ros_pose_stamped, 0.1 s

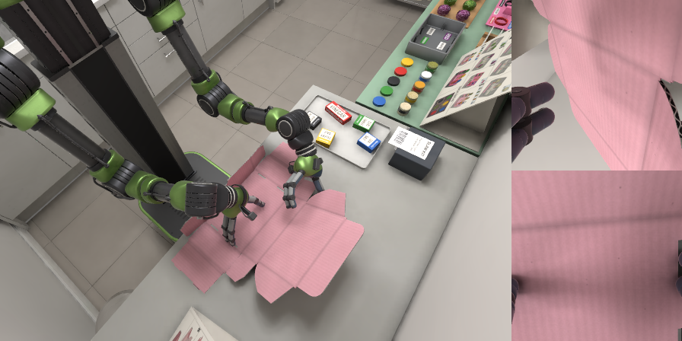R 579 -35 18, 22 -2 -98, 1 -100 2, 126, tips 0 -75 146, 12 74 147, -12 74 147. L 699 90 83, 48 -84 -27, 62 53 -58, 75, tips 0 49 145, 12 -42 147, -12 -42 147. Base. Camera 850 -193 844, -38 33 -87, 76 64 -9
right_pose: {position: {x: 0.5790, y: -0.0350, z: 0.0178}, orientation: {x: 0.994, y: 0.006, z: 0.111, w: 0.010}}
right_gripper: {position: 0.1261}
right_thumb: {thumb_x: 0.0000, thumb_y: -0.0751, thumb_z: 0.1459}
right_index: {index_x: 0.0115, index_y: 0.0737, index_z: 0.1467}
right_middle: {middle_x: -0.0115, middle_y: 0.0736, middle_z: 0.1467}
left_pose: {position: {x: 0.6988, y: 0.0901, z: 0.0835}, orientation: {x: 0.162, y: 0.779, z: -0.455, w: 0.400}}
left_gripper: {position: 0.0748}
left_thumb: {thumb_x: 0.0000, thumb_y: 0.0495, thumb_z: 0.1450}
left_index: {index_x: 0.0115, index_y: -0.0424, index_z: 0.1470}
left_middle: {middle_x: -0.0115, middle_y: -0.0424, middle_z: 0.1466}
base: {forward: 0.0000, left: 0.0000, turn_left: 0.000}

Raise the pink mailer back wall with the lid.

right_pose: {position: {x: 0.5779, y: -0.0353, z: -0.0018}, orientation: {x: 0.994, y: 0.012, z: 0.107, w: 0.007}}
right_gripper: {position: 0.1167}
right_thumb: {thumb_x: 0.0000, thumb_y: -0.0629, thumb_z: 0.1504}
right_index: {index_x: 0.0115, index_y: 0.0736, index_z: 0.1468}
right_middle: {middle_x: -0.0115, middle_y: 0.0368, middle_z: 0.1528}
left_pose: {position: {x: 0.6578, y: 0.0887, z: 0.0879}, orientation: {x: 0.259, y: 0.700, z: -0.432, w: 0.506}}
left_gripper: {position: 0.0562}
left_thumb: {thumb_x: 0.0000, thumb_y: 0.0394, thumb_z: 0.1455}
left_index: {index_x: 0.0115, index_y: -0.0427, index_z: 0.1470}
base: {forward: 0.0000, left: -0.0001, turn_left: 0.000}
